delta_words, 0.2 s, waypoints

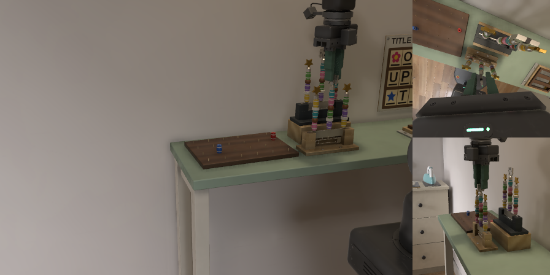R 308 227 1118, 0 100 0, 77 0 64, 20. Camera 1262, 0 33 95, 100 1 0

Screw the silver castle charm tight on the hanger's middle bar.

R right 0 tipaway 0 open 18
